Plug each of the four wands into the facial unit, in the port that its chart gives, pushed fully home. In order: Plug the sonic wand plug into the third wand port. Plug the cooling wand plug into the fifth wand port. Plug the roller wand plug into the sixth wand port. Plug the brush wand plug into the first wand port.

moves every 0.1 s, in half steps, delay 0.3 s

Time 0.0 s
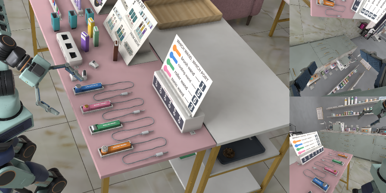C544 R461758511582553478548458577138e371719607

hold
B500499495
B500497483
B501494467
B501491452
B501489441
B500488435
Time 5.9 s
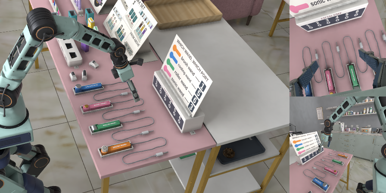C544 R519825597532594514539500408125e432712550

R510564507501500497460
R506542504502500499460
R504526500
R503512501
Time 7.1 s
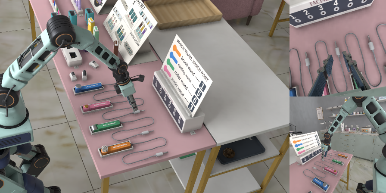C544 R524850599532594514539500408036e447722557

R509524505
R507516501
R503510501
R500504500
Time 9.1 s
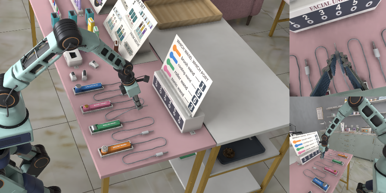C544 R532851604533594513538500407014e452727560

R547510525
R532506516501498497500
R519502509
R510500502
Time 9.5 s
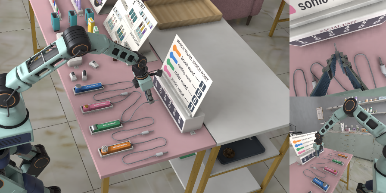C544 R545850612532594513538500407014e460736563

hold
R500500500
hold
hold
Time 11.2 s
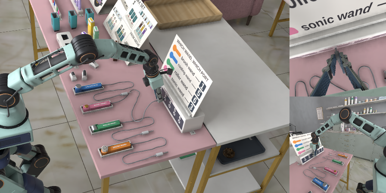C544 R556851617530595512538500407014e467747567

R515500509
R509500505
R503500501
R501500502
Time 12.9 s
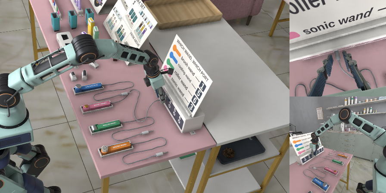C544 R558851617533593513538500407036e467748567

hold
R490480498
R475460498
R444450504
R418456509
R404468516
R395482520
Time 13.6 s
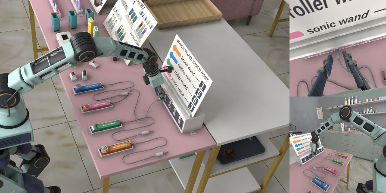C544 R556847617533593514538500407036e465743566

R392494524
R395502525499500503500e449460513
R402512526e457470516
R411518526e462480522
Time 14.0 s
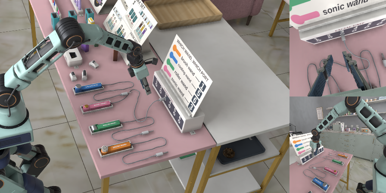C544 R535840621534593514538500408036e452728567

R431524523
R453530517
R477528513
R493522508
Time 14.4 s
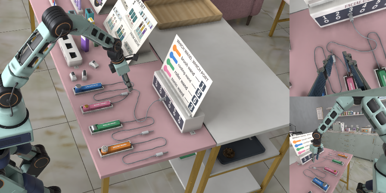C544 R514842626533593514538500408036e441721571

R499512503
hold
hold
R503516503
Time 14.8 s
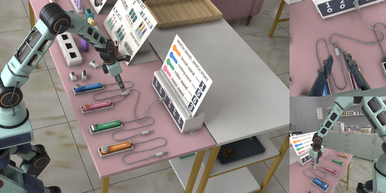C544 R507847629533594513538500408036e439721575

R510534507
R512540508
R511536506
R508530503
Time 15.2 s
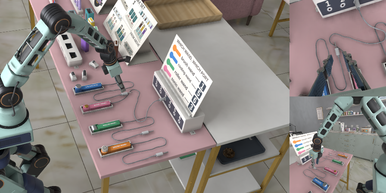C544 R507849630532594514538500408036e440722576

R506524504
R506516504
R505510502
hold
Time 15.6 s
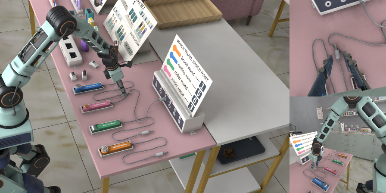C544 R510856631532594513538500408036e444727580

hold
R500500500500500500464
hold
hold
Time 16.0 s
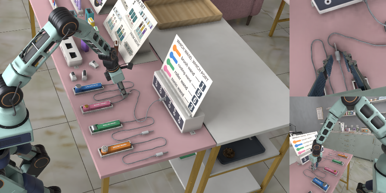C544 R511860631532594513538500408036e445729581

hold
hold
hold
hold
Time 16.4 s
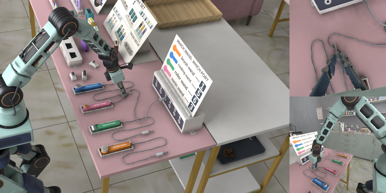C544 R511860632532594513538500408015e445729581

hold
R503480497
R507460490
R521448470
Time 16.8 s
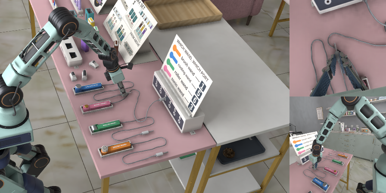C544 R511860631532594513538500408014e445729581

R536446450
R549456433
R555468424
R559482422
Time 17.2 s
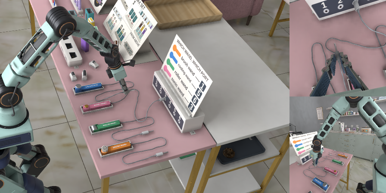C544 R514851627533594513538500408015e444725576

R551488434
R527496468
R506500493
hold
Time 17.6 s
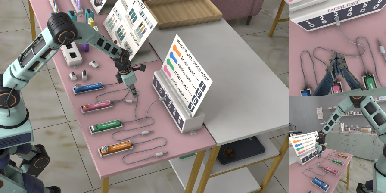C544 R526844610532594513538500408000e447723563

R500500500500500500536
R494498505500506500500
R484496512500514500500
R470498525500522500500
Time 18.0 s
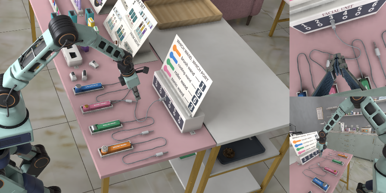C544 R528844608532594513538500408000e448724560

R460500532500528500500
R454506534498530501500
R459510530497532499500
R466514527499530498500
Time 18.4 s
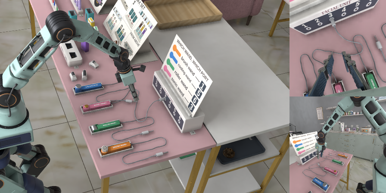C544 R523844612533594510526501404036e445722565

R473514522500526500500
R482510513500520500500
R489508510500510500500
R494506505
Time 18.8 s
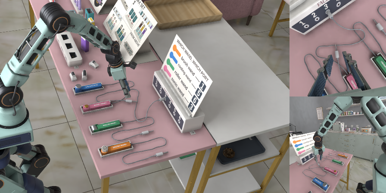C544 R515846618535594502504500400036e438722577

R498502501
hold
hold
R500504500500502500500
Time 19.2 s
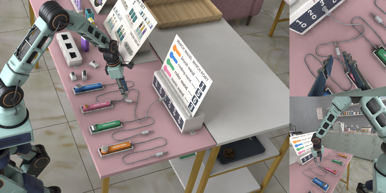C544 R512848620535594499497500400036e437722581

R504516500
R509530500
R513538500
R513536500
R511530499
R509524500500500500500
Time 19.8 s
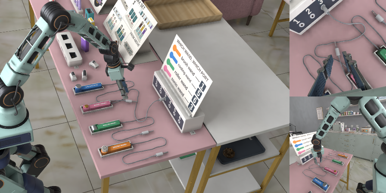C544 R513851620535594499496500400036e439724583

R506516499
R504510498
R502504499
hold
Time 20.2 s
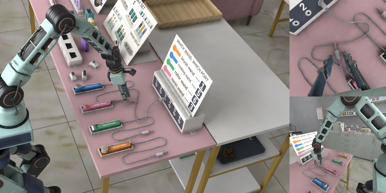C544 R516858620535594499496500400036e442729586

R498500501500500500464
R498500501
hold
hold
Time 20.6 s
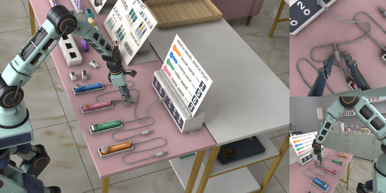C544 R516860620535594499496500400036e443730586

hold
hold
hold
hold
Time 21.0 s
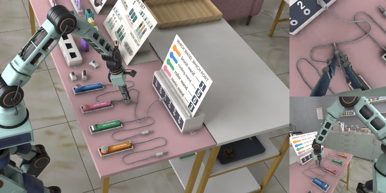C544 R516860620534594499496500400015e443730586

R504480498500496500500
R508460494500490500500
R521446475500486500500
R539444456500484500500
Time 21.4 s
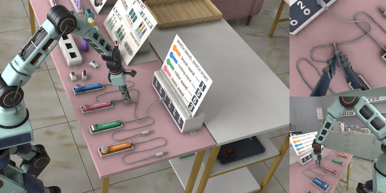C544 R516860620534594499496500400014e443730586

R553454438501482502500
R560468430501480502500
R566482428500480500500
R568492429500480500500
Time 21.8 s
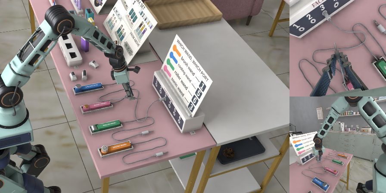C544 R521849615535594502506500400014e443724577

R573504433500480500500
R576512441502480499500e550538433
R573520453502482499500e551546443
R570524465501484497500e548550460
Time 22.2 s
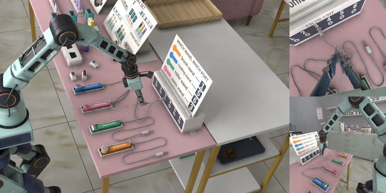C544 R535844599534594507521500402014e450725561

R559524486499488498500
R546520499499492498500
R533514505499494498500
R520506506
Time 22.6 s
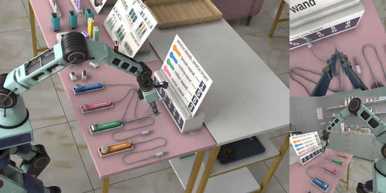C544 R551848588532594512534500406014e461735549

R509502505
hold
hold
hold
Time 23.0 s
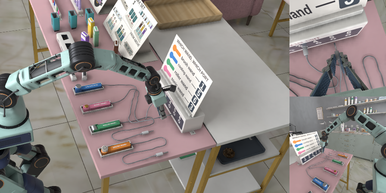C544 R559851588532594513538500408014e467742548

R505498502
R511498504
R511500506
R514502507
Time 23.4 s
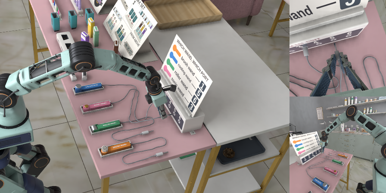C544 R559851588532594513538500408014e467743549

R516500506
R519500507
R525500511
R527502512
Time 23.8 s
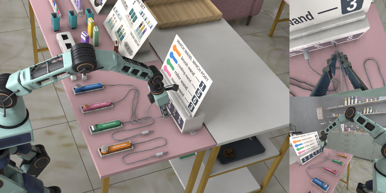C544 R562851590532594513538500408014e468745550

R533498514
R531500514
R535500514
R535500514
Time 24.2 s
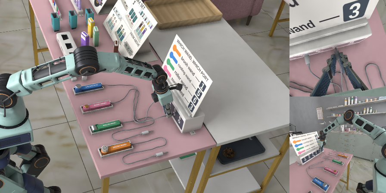C544 R566851591530595512538500408014e471749551

hold
R516502506
R508500503
R500500500
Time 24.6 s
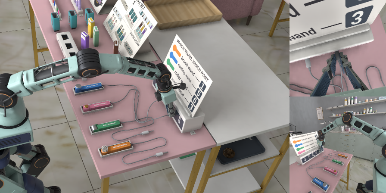C544 R569851592529595512538500408014e473754553

R499500498
hold
hold
R500502500500500500522
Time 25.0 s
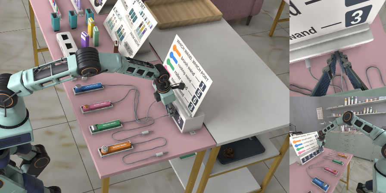C544 R569851592532594513538500408014e472751553

hold
hold
hold
hold
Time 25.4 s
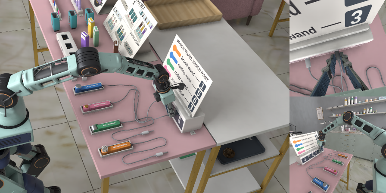C544 R569851592532594513538500408016e472751552

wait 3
R492482497
R482464491
R462454476
R442456461
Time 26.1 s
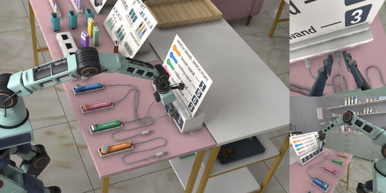C544 R569851592532594513538500408036e472751552

R429466451
R424482445501502502500
R421496439501502502500e446446455
R422502441
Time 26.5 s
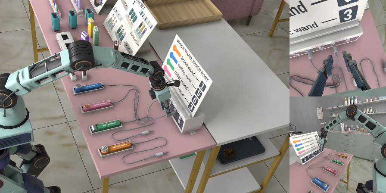C544 R561842587533594513538500408036e464739548

R431510446
R441518454
R456526463501500502500
R470528474
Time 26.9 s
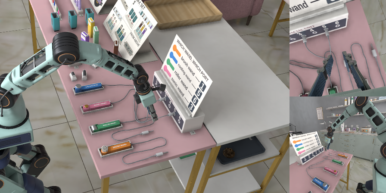C544 R544840575533593513537500407036e452726539

R487524486
R497518497
R500510500
hold
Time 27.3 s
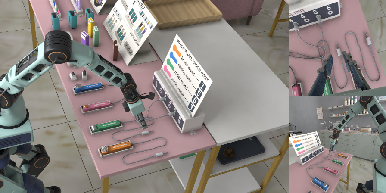C544 R534845566533593514537500407036e447723535

hold
R507516501
R512534503
R514540502
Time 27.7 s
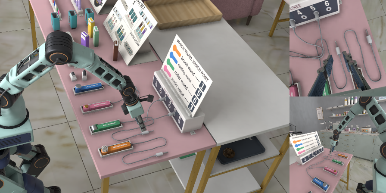C544 R533848566533594513537500407036e448724535

R512536503
R511528504499500498500
R508524503
R505516502
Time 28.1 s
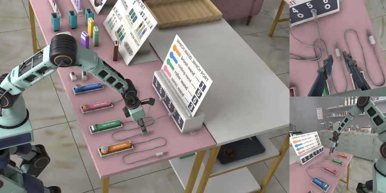C544 R535853566532594513537500407036e453728535

R503510501
R503504501
hold
hold
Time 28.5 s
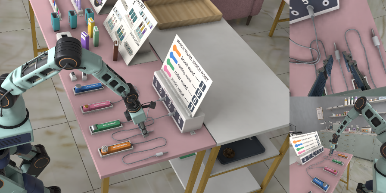C544 R537859567533594513537500407036e456731537

R500500500500500500464
hold
hold
hold
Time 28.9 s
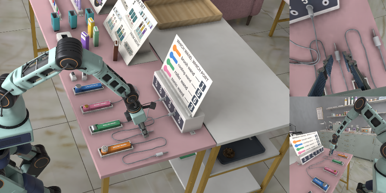C544 R538859567533593513537500407036e457731537

hold
hold
hold
hold
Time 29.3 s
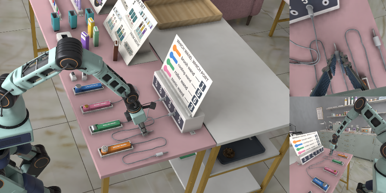C544 R538859567533593513537500407015e457731537

R505480502
R515460504
R543452513
R569462521
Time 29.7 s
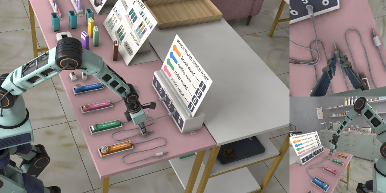C544 R538859567533594513537500407014e457731537

R583478528500498500500
R582494526
R570506523
R554510517
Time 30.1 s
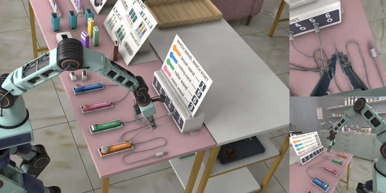C544 R547850570532594513537500407014e458732537

R537508514
R522504510
R509500505
R503498501
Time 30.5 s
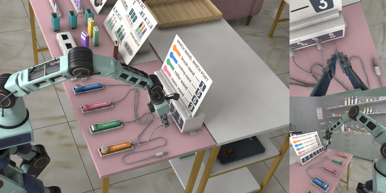C544 R563851575532594513538500408014e466743541

hold
hold
R505500502
R509500505501500502500
R511500506
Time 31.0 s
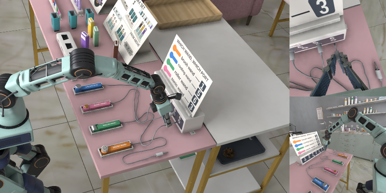C544 R565851576533593513538500408014e468745542

R511502506
R517500508
R519500509
R522500510
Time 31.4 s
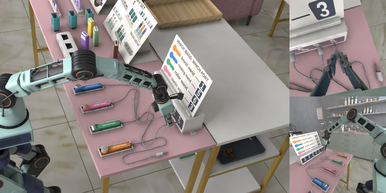C544 R567851577532594514538500408014e469747542

R525500511
R533498514
R533500514
R535500514
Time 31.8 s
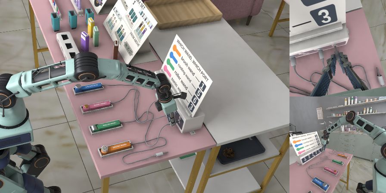C544 R570851578531594513538501408014e471750544

R535500514
hold
R516500506501500493500
R508500503
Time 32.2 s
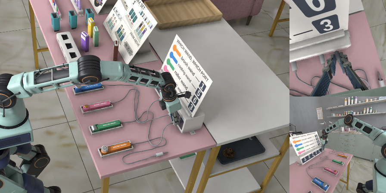C544 R574851580529595513538501408014e474756547

R500500500e492484484
R499500498
R499500498
hold
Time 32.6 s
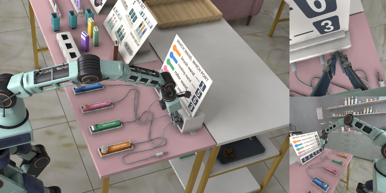C544 R574851580531594513538500407014e474756547

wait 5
R498500496500500500522
hold
hold
hold
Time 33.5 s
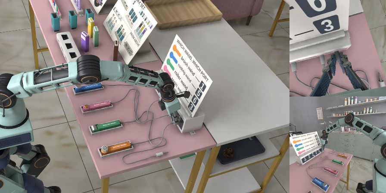C544 R574851580532594513538500408014e473754545

hold
hold
hold
hold
